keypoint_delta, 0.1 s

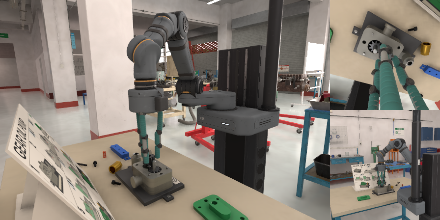R -55 243 557, 0 100 0, -96 0 -28, 35. Base. Camera 1139, -1 19 98, 100 3 0

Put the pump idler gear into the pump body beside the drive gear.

R500503501489501496508500500 B500500500
